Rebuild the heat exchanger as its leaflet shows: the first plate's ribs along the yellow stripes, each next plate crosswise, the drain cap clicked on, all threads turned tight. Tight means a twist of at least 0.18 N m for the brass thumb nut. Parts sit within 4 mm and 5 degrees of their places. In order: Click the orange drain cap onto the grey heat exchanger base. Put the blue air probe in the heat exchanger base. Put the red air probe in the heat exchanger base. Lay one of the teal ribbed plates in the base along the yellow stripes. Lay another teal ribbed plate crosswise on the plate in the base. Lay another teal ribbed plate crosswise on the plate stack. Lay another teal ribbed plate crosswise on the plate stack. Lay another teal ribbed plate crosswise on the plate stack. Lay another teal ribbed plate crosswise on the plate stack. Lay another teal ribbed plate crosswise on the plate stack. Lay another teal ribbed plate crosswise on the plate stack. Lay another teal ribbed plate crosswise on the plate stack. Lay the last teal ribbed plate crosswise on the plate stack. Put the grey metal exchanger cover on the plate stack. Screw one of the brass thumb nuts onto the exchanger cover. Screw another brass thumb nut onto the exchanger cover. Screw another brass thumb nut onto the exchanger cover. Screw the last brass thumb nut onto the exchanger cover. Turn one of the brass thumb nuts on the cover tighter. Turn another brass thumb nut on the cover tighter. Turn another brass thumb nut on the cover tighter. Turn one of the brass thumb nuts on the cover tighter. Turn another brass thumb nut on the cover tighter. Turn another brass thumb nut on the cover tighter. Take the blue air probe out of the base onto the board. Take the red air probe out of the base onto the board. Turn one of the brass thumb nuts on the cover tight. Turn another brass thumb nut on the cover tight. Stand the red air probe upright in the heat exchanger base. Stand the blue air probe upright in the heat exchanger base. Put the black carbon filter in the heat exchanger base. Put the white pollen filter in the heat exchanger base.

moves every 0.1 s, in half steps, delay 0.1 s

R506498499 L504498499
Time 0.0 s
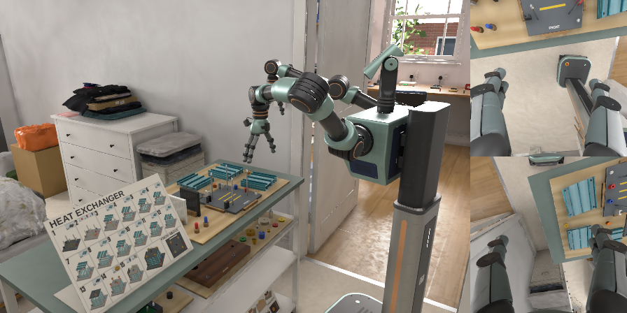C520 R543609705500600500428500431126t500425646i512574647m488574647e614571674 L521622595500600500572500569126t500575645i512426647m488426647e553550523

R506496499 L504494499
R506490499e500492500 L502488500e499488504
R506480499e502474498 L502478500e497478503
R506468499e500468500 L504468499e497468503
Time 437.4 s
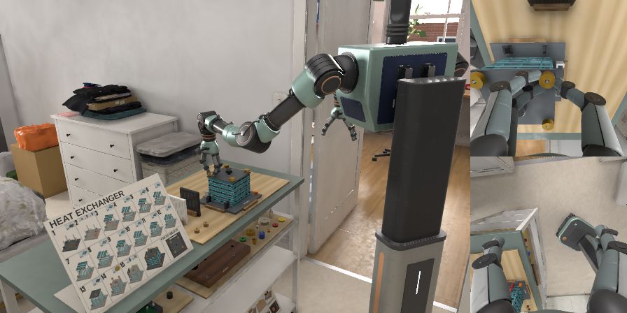C520 R622634690501600499579499439126t500420643i512578644m488579644e650599620 L469652627500600499423501564014t500515644i512481645m488488644e514595561

L497502497502516500500
L497502497500512502500
hold
hold
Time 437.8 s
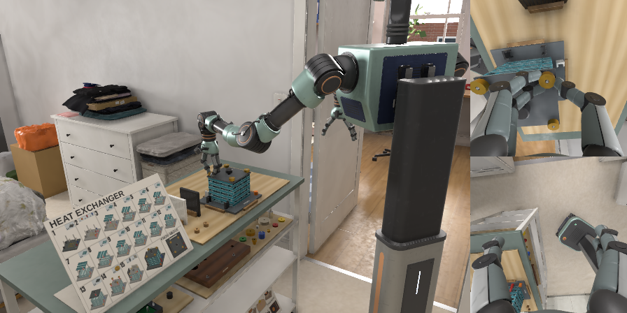C520 R622634690501600499579499439126t500420643i512578644m488579644e650599620 L469652627500600499429501571014t500515644i512481645m488488644e514595561

L500500498500500500500
hold
hold
hold
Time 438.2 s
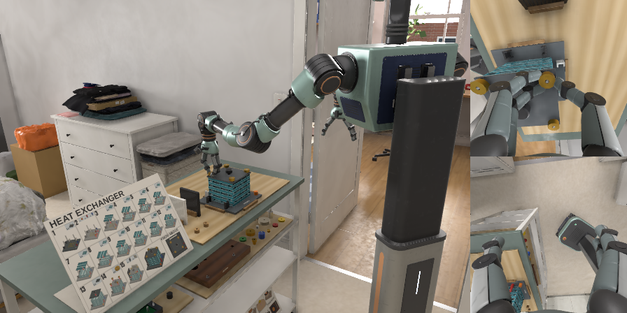C520 R622634690501600499579499439126t500420643i512578644m488579644e650599620 L469652627501600499429501571014t500516644i512481645m488488644e514595562

Lt500488495i500513496m500508496
Lt500497499i500504499m500502499
Lt500501500i500499500m500499500
Lt500502500i500498500m500498500
Lt500503500i500497500m500497500
Lt500503500i500497500m500497500
Lt500503500
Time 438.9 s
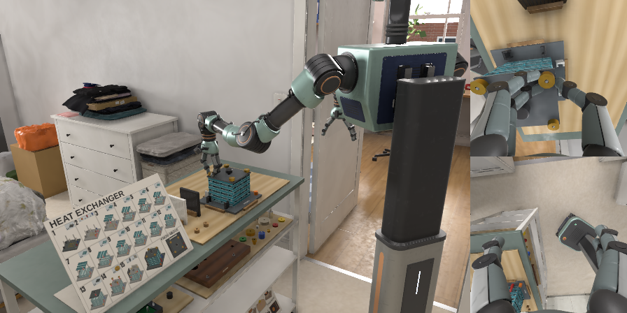C520 R622634690501600499579499439126t500420643i512578644m488579644e650599620 L469652627500600499430501571019t500518644i512479645m488485644e514595562

Li500497501m500498500
L501496496
L501490496i500497501
L500484498502492500500m500501500
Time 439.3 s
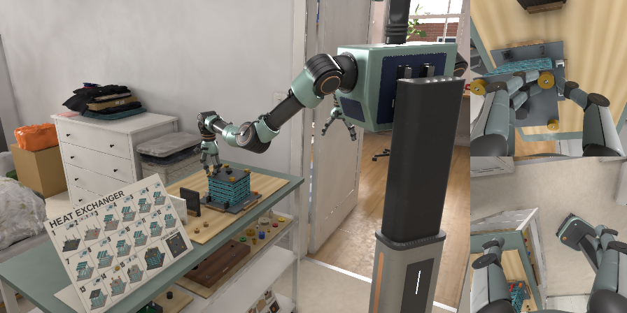C520 R622634690501600499579499439126t500420643i512578644m488579644e650599620 L468652627500600499430501571024t500521644i512477645m488482644e514595561

L500486498502462500500i500501500m500501500
L501494496500430500500i500503500
L503498497500416500500
L502502498500422502500
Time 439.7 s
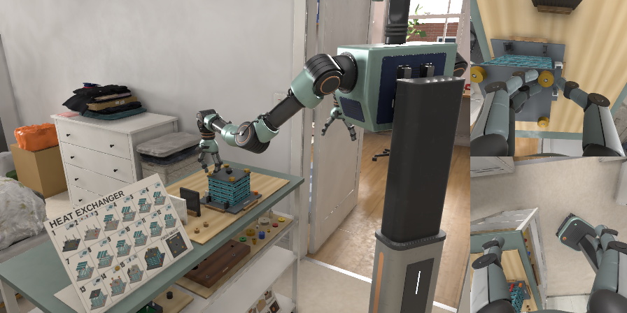C520 R622634690501600499579499439126t500420643i512578644m488579644e650599620 L468650627501600500413501549025t500521644i512476646m488482645e513594561

L502508498500456502500m500502500
L504510499500484500500
L505506497m500501500
Lm500499500
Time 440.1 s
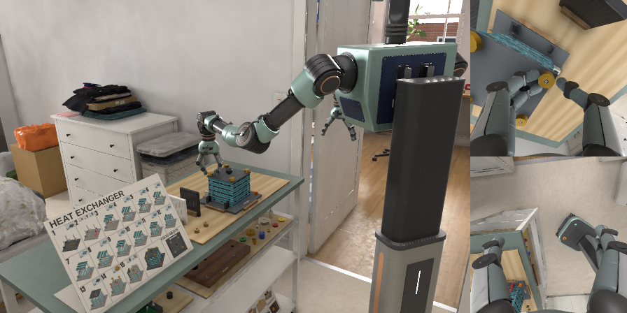C520 R622634690501600499579499439126t500420643i512578644m488579644e650599620 L468652627500600500401500515023t500521644i512478645m488483645e513595561

Lm500499500
hold
Lt500498501i500502501m500501502
Lt500492501i500509501m500501502
Lt500495501
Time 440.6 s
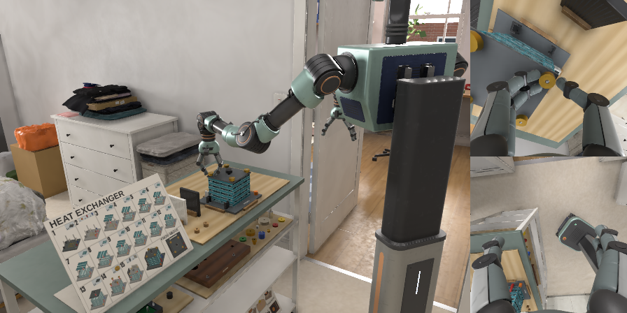C520 R622634690501600499579499439126t500420643i512578644m488579644e650599620 L468652627500600500401500515022t500520645i512480646m488483645e513595561

L500502498t500501500i500499500m500499500
Lt500492496i500504498m500506498
Lt500483492i500511495m500512495
Lt500478490i500516494m500516494
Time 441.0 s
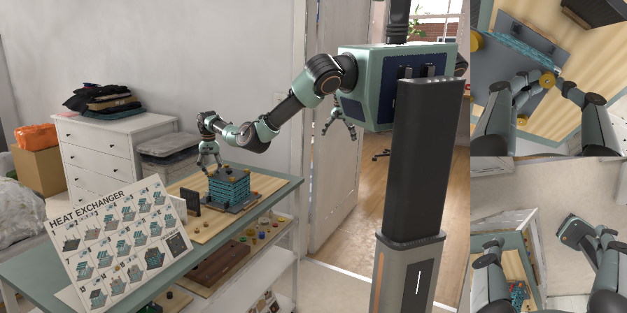C520 R622634690501600499579499439126t500420643i512578644m488579644e650599620 L468652627500600500401500514017t500517645i512481646m488485645e513595561

L502502498502508500500t500480491i500517494m500513495
L502500498502516500500t500480491i500518494m500513495
L503500497500518502500
L503500497500518502500
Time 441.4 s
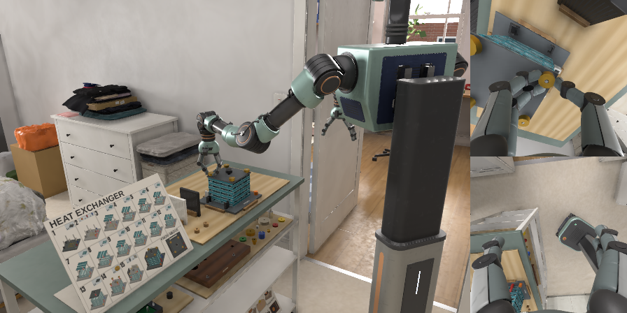C520 R622634690501600499579499439126t500420643i512578644m488579644e650599620 L468652627501600500402501521014t500516644i512481645m488488645e513595561

L503500497500520500500m500511496
L501500496500520500500
L501500496500518500500
L501502494500518502500
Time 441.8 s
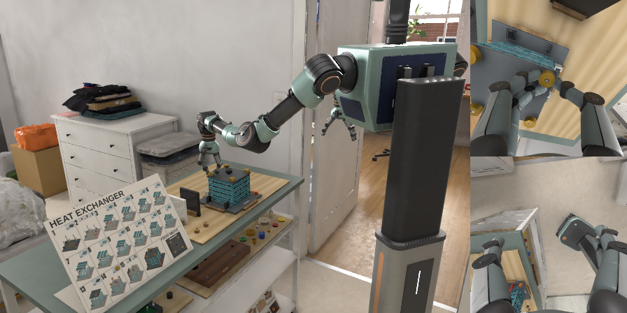C520 R622634690501600499579499439126t500420643i512578644m488579644e650599620 L468652627501600500406501534011t500514644i512481646m488491644e513595561

L499502494500518502500t500480491i500521493
L499502494500518500500
L499502494500518500500
L499502494500520500500i500520493m500506498
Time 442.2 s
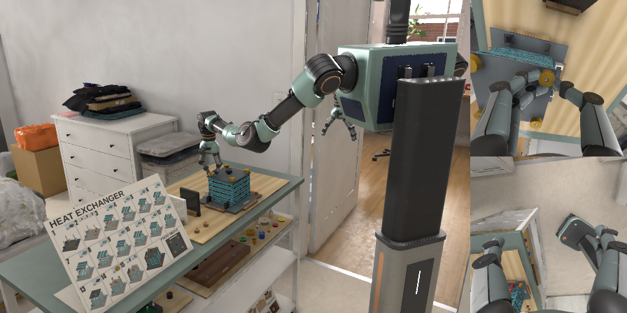C520 R622634690501600499579499439126t500420643i512578644m488579644e650599620 L469652627501600500411501545010t500514644i512480646m488493644e513595562

L499502494500520502500
L498502491500518502500t500483491i500519493m500504498
L498502491500512500500
L498502491500508500500t500484492i500518494m500503499
